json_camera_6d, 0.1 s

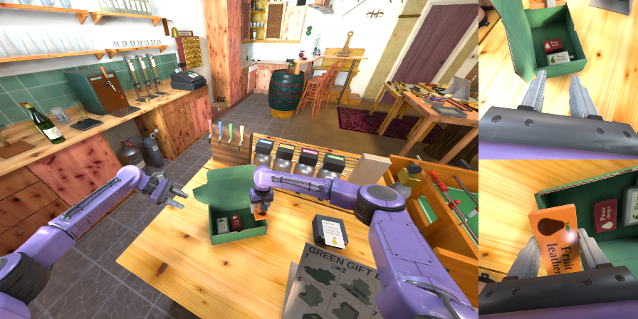R 95 228 743, 0 78 62, -99 9 -11, 58. L -237 175 671, 75 52 41, -15 73 -67, 38. Base. Camera 767, 0 -78 -63
{"right": {"position": [0.095, 0.228, 0.743], "rotation": [0.147, 0.614, -0.775, -0.989, 0.093, -0.115], "gripper": 0.058}, "left": {"position": [-0.237, 0.175, 0.671], "rotation": [0.646, -0.439, -0.624, -0.145, 0.732, -0.665], "gripper": 0.038}, "base": [0.000, 0.000, 0.000]}

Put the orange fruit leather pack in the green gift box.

{"right": {"position": [0.054, 0.261, 0.777], "rotation": [0.196, 0.610, -0.767, -0.981, 0.123, -0.153], "gripper": 0.056}, "left": {"position": [-0.249, 0.161, 0.694], "rotation": [0.572, -0.611, -0.547, 0.042, 0.688, -0.725], "gripper": 0.038}, "base": [0.000, 0.000, 0.000]}
